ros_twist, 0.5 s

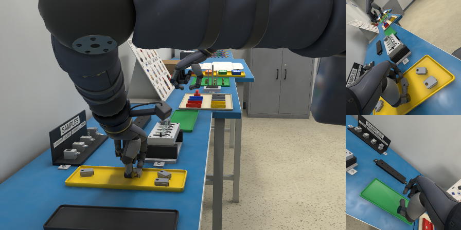R 554 -306 109, 0 0 -100, 94 33 0, 6, tips 17 32 107, 18 62 108, 7 43 74, -10 40 66, -22 39 59. L 471 138 8, 0 1 -100, -24 97 1, 13, tips 17 -26 106, 17 -66 108, 7 -43 72, -10 -40 64, -21 -39 58. Base. Camera 73 739 331, 44 -86 -26, -89 -45 -1

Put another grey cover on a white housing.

right_twist: {linear: {x: 0.000, y: 0.000, z: 0.000}, angular: {x: 0.00, y: 0.00, z: 0.00}}
right_gripper: {position: 0.006}
right_thumb: {thumb_x: 0.000, thumb_y: 0.000, thumb_z: 0.000}
right_index: {index_x: 0.000, index_y: 0.000, index_z: 0.000}
right_middle: {middle_x: 0.000, middle_y: 0.000, middle_z: 0.000}
right_ring: {ring_x: 0.000, ring_y: 0.000, ring_z: 0.000}
right_little: {little_x: 0.000, little_y: 0.000, little_z: 0.000}
left_twist: {linear: {x: 0.001, y: -0.001, z: 0.057}, angular: {x: -0.01, y: 0.00, z: 0.11}}
left_gripper: {position: 0.000}
left_thumb: {thumb_x: 0.001, thumb_y: -0.005, thumb_z: -0.001}
left_index: {index_x: 0.002, index_y: 0.006, index_z: -0.002}
left_middle: {middle_x: 0.000, middle_y: 0.000, middle_z: -0.008}
left_ring: {ring_x: 0.000, ring_y: 0.000, ring_z: -0.007}
left_little: {little_x: 0.000, little_y: -0.001, little_z: -0.005}
cmd_vel: {linear: {x: 0.000, y: 0.000}, angular: {z: 0.000}}
